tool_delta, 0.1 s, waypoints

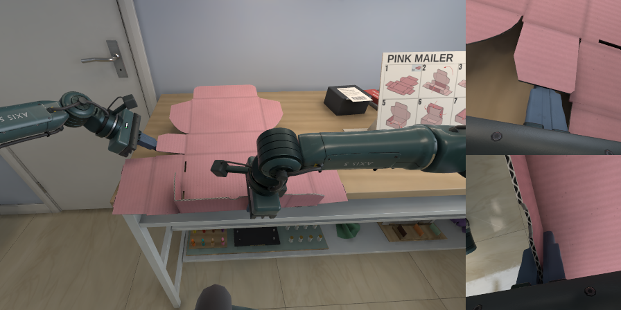R 42 406 305, -12 96 26, -7 -27 96, 3. L -209 375 481, 64 71 29, 13 28 -95, 0. Base. Head -4 40. Camera 422, 0 64 77, 100 0 0

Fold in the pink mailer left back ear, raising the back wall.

R500510493530500503497 L536493521484516471500 B500500500 E497499
